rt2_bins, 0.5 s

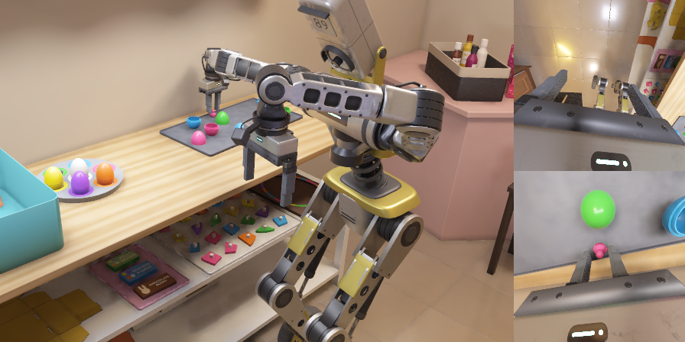R -21 -779 38, 0 0 -100, 98 21 0, 32. L 499 235 328, 0 0 -100, 0 -100 0, 110. Base. Camera 1123 1014 882, -54 -70 -46, -81 59 5

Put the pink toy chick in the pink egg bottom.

0 128 128 127 129 128 128 226 128 128 128 128 128 128 0 128 128 128
